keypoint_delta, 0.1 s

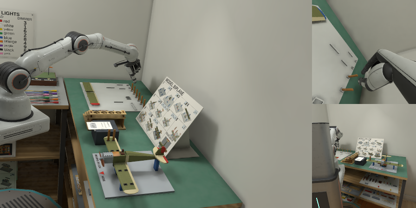R -43 696 2081, 38 90 22, -32 -10 94, 4, tips 22 48 177, 23 85 179, 9 62 105, -14 57 94, -30 56 85. Base. Camera 793, 6 38 92, 99 -16 0

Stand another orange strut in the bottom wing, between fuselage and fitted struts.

R497506501500500505503501496t500500500i500500500m500500500r500500500l500500500 B500500500
